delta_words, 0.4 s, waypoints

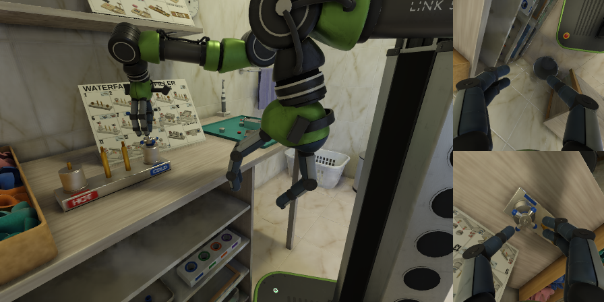R -250 172 639, -1 99 -11, 4 -11 -99, 45, tips 0 -32 145, 12 30 146, -12 30 146. L 49 181 296, -36 93 9, 90 37 -20, 60, tips 0 39 145, 12 -38 146, -12 -38 146. Base. Camera 314, -1 36 93, 100 2 0

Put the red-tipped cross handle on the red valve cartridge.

R right 2 up 19 away 1 ccw 4 tipleft 5 open 1t500500500i500501500m500501500 L down 80 tipaway 0 open 1t500500500i500499500m500499500
